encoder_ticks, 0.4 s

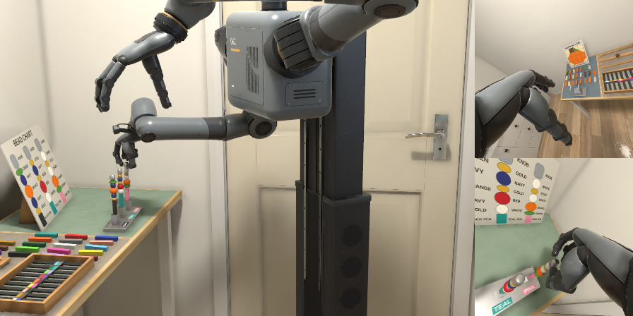R joints -28 21 8 121 -15 -84 76, 325 -513 152, 2 -6 -100, 19 -98 6, 11, tips 17 27 107, 26 65 109, 6 43 74, -13 41 66. L joints 76 118 -62 128 -87 56 -143, 464 274 471, 6 -1 -100, -100 0 -6, 96, tips 17 13 122, 29 -106 123, 6 -107 125, -18 -107 121. Torso joints 803. Base. Camera 722 1416 639, -36 -90 -23, -93 38 -2
1727,2286,2134,3427,1876,1092,2916,11,17,27,107,26,65,109,6,43,74,-13,41,66,2909,3386,1337,3500,1060,2684,419,96,17,13,122,29,-106,123,6,-107,125,-18,-107,121,803,0,0,2048

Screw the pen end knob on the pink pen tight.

1509,2527,2201,3462,2274,1545,2516,10,17,27,107,25,65,109,6,44,75,-13,41,67,2908,3384,1337,3500,1057,2683,421,96,17,13,122,29,-106,123,6,-107,125,-18,-107,121,804,0,0,2048
